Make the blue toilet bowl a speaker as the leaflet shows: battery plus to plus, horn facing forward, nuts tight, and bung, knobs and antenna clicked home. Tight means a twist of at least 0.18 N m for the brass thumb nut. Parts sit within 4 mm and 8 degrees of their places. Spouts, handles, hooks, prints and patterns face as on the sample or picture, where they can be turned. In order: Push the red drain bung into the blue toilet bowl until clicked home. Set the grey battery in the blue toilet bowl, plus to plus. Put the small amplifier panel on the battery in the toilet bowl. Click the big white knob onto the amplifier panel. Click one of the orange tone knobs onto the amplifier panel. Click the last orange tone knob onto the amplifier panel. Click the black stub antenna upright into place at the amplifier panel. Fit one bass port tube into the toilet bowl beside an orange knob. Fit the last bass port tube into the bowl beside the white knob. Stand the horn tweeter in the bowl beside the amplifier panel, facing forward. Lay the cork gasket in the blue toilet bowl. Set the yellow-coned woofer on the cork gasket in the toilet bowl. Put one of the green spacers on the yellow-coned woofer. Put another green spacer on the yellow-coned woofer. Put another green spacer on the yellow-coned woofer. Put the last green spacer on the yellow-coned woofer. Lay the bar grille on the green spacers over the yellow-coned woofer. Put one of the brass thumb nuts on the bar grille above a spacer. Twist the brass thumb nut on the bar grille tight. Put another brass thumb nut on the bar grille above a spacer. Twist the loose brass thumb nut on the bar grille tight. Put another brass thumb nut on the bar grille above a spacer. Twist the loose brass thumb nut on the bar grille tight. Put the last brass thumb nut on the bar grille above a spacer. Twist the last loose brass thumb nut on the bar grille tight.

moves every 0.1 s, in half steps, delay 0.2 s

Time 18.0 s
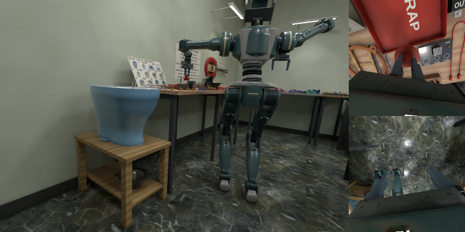C510 R726458655500600500598500481110e760382593 L519481702500600500590500543023e505421624

B452528540
B458525535
B467520527
B479513517
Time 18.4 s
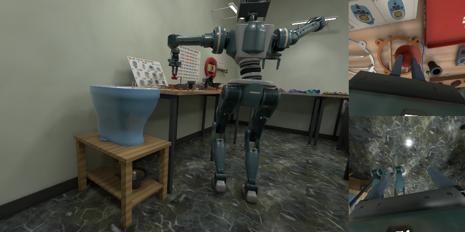C510 R700458646501600500600499494110e742382589 L489481668500600500584500554023e485421590

B491506508
B496503504
B493507508
B486515515
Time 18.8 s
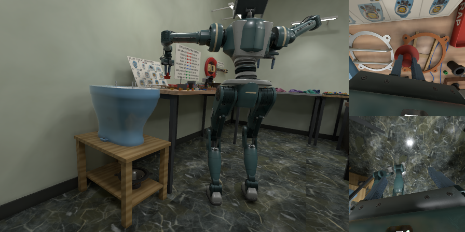C510 R691458642501600501600499498110e737382587 L479481654500600500582500558023e480421579

B479522521
B474527526
B471530530
B468532533
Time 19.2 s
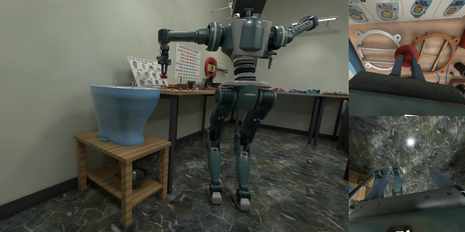C510 R680458639500600500600500503110e727382586 L468481641500600500579500562023e471421564

B467534534
B467534533
B469532532
B472528529
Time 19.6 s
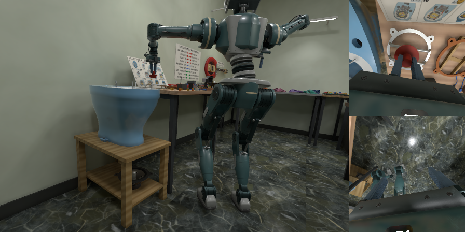C510 R657458631500600500599500513110e709382583 L446481612500600500572500569023e456421535

B476524525
B481519519
B487513513
B494506507
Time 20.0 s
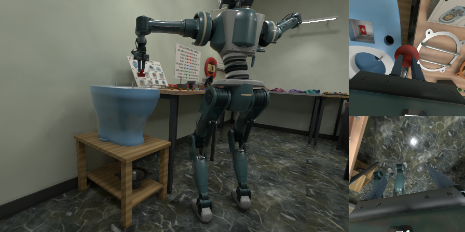C510 R639458623500600501598499521110e695382580 L430481586500600500566500575023e448421512

hold
hold
hold
hold
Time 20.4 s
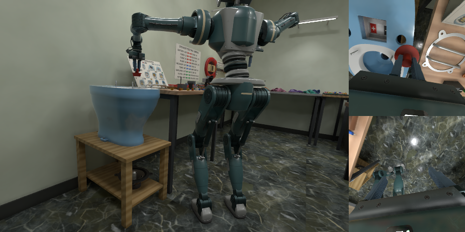C510 R635458621500600501597500523110e694382579 L427481581500600500565500576023e447421509

hold
hold
L501494488
L502488470
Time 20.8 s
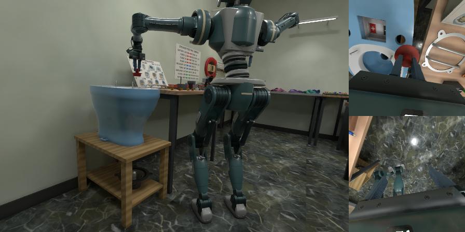C510 R635458621500600501597500523110e694382580 L427481581500600500565500576023e447421509

L504492442500498500500
L505498418
L506502410500498498500
L506502414500496500500
